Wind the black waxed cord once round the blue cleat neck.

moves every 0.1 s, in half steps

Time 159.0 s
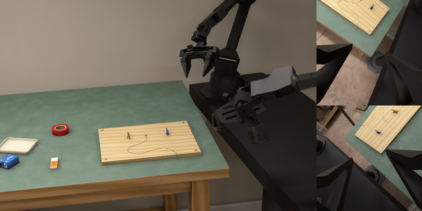C523 R530666696477564427410515541066 L544668596472575559589498545066

R499492497497500501495 L497488501503500504500
R495492488498498503500
R490494472498496503489
R482494442499492506500
R473494409500486509495
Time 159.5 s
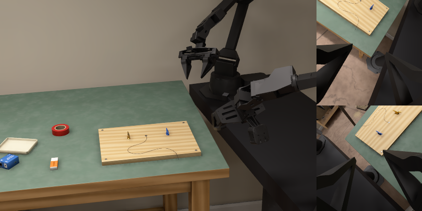C523 R529667692478564427409513539050 L544668596472575560589498545066

R467496383500482512500
R463498365503482511494
R462500358503482511500
R463502356504484509494
R463506356504484509500
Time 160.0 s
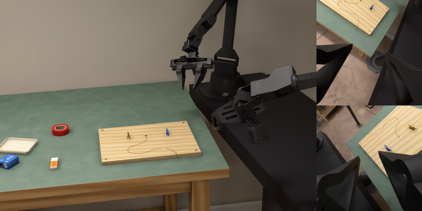C523 R523668670483566427404507529038 L544668596472575560589498545066

R464510354504486509495
R465514357505488507500
R468522359506488506500
R467530365507490504500
R465540369509492505500
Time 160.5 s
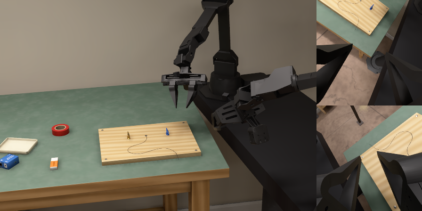C523 R515673644486569429402502521033 L544668596472575560589498545066

R468550384508494502500
R475560404508496502500
R484558429506496501500
R494546453
R498526471
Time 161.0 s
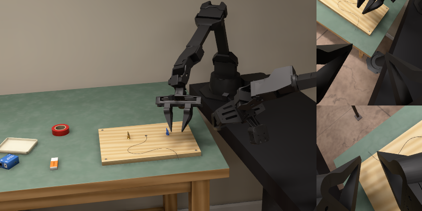C523 R511686627488574434402500518033 L544668596472575560589498545066

R501506482
hold
R500484488
R499482490496500503497
R492496489495498504500
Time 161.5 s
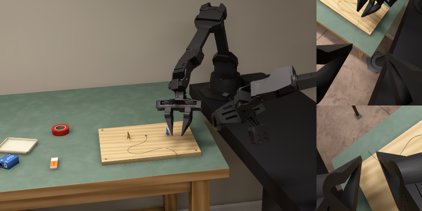C523 R511689626488574434402500518030 L544668596472575560589498545066

R484518487496498507496
R480544487498496508500
R479566493500494509500
R484568496501494507500
R489558499501496507500
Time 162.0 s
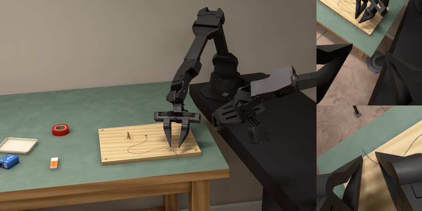C523 R509701625487574434401495513026 L544668596472575560589498545066

R493538501500498504500
R496518500
hold
R497508501500500500474
hold
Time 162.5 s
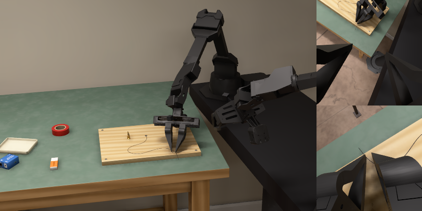C523 R508703625486574434401493513000 L544668596472575560589498545066

hold
hold
hold
R503484506499500502500
R507446513495498502500
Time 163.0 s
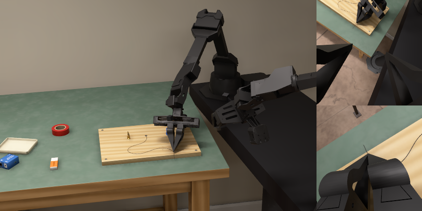C523 R508703625486574434401493513000 L544668596472575560589498545066

R510430531494498503500
R511428550491500504500
R507430557
R504438559487502507500
R502446547
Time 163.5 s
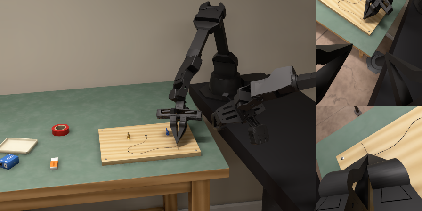C523 R511701635487574434401493511000 L544668596472575560589498545066

hold
hold
R493448501
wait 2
R493448496
hold
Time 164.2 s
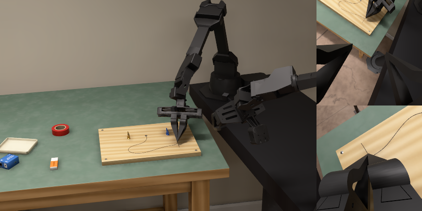C523 R511701638487574434401493512000 L544668596472575560589498545066

hold
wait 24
R499450522
R505452553
R510452590493502505500
R511454616494504503500
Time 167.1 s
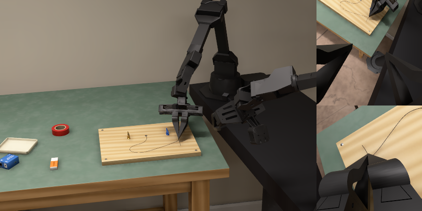C523 R513701645487574434401492511000 L544668596472575560589498545066

R499460630494510503500
R483468634492514502500
R457476623492520502500
R434480603493524501500
R417488564494524499500
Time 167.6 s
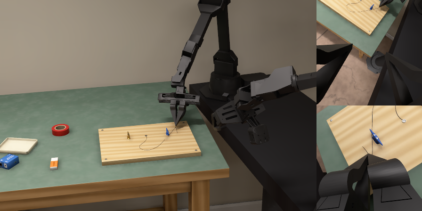C523 R510701670482574435402492518000 L544668596472575560589498545066

R409492525496522500500
R417492477
R429494433497504501500
R454488397497494501500
R479480376499486502500
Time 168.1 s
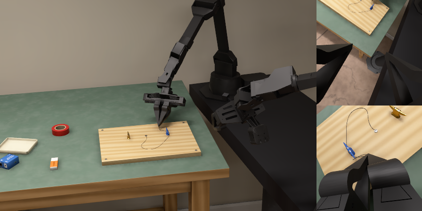C523 R495701667478573436404494527000 L544668596472575560589498545066

R515480369503480502500
R546482377507476504500
R577484390507472504500
R599484400507470504500
R612482405501468503500
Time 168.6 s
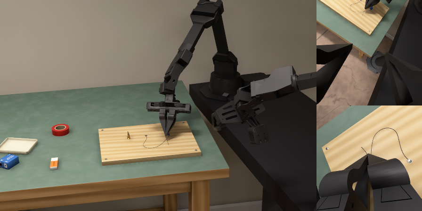C523 R504700645487576437401494513000 L544668596472575560589498545066

R616480407494470503500
R610480410489470503500
R601482417486474504500
R587488422487478502500
R576494430490482501500
